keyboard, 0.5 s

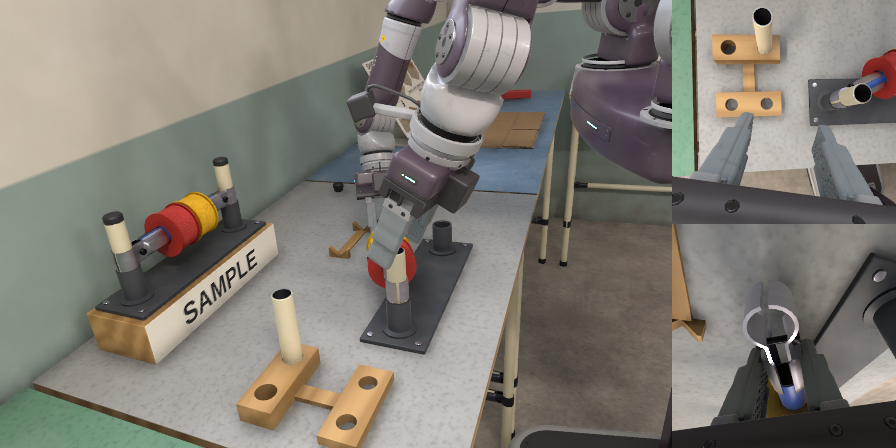R 50 426 875, 0 89 -46, 100 0 0, 32. L 43 260 515, -34 90 26, 59 -1 81, 56. Base. Camera 476, -4 41 91, 99 10 0

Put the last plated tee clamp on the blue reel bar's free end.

R> r4 s27 x10
